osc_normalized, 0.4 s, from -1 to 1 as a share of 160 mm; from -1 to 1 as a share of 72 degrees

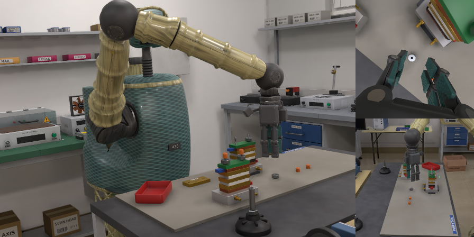R 656 40 101, 0 1 -100, -45 89 1, 42. Camera 1482 -972 410, -78 61 -15, 62 78 -6

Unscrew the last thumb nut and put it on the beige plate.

[-0.172, 0.024, 0.266, 0.003, 0.002, -0.670, 0.24]
